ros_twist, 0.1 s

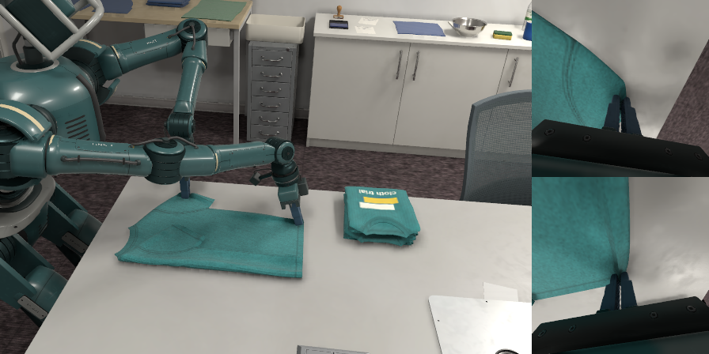R 645 27 746, 29 0 -96, 1 100 0, 5. L 329 120 744, 1 0 -100, 2 100 0, 5. Base. Camera 609 -1132 1559, -4 86 -51, 100 7 3

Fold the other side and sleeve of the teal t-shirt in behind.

right_twist: {linear: {x: 0.001, y: -0.004, z: 0.000}, angular: {x: 0.00, y: 0.00, z: 0.00}}
right_gripper: {position: 0.008}
left_twist: {linear: {x: -0.001, y: -0.015, z: -0.001}, angular: {x: 0.00, y: 0.00, z: 0.00}}
left_gripper: {position: 0.007}
cmd_vel: {linear: {x: 0.000, y: 0.000}, angular: {z: 0.00}}
